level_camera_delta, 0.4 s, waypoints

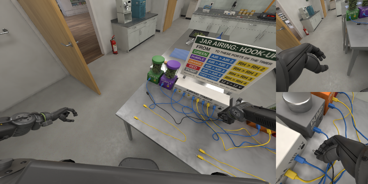R 587 609 294, -18 80 57, 72 50 -48, 9, tips 14 30 105, 20 51 105, 6 51 105, -9 36 47, -18 35 43. L -380 514 233, 37 93 1, 2 0 -100, 21, tips 12 -22 105, 20 -56 106, 5 -56 105, -8 -34 56, -18 -33 50. Base. Head 4 50. Camera 654, 0 77 64, 100 0 0

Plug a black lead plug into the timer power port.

R512500523499494501491t502520492i498491497m499490496r500499500l500500500 Lt500500500i499499500m500500500r500500499l501500499 B500500500
